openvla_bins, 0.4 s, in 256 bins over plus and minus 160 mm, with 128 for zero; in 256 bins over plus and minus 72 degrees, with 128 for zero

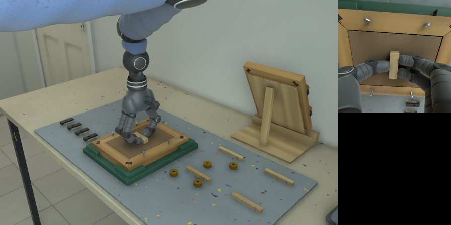R -93 85 1097, 1 89 45, -73 31 -61, 13, tips 0 -20 158, 15 16 160, -15 15 160. Base. Camera 614, -1 -90 -44

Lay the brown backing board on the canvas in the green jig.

128 128 129 128 128 128 27 128 123 130 128 133 130 128 134 130 128 128 128
